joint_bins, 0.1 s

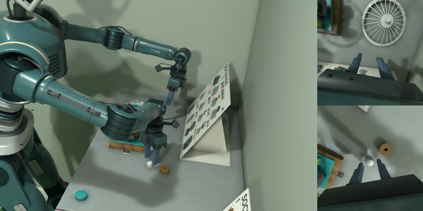R joints 73 24 -99 86 -105 74 -142, 466 -85 36, 0 0 -100, 47 -89 0, 39. L joints 75 24 -78 50 -103 95 5, 577 241 112, -16 6 -98, 33 94 0, 47. Torso joints 445. Base. Camera 274 -1269 882, 15 87 -46, 99 -13 8

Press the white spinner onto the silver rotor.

126 127 127 124 127 125 127 90 128 128 128 128 128 128 128 109 128 128 128 128
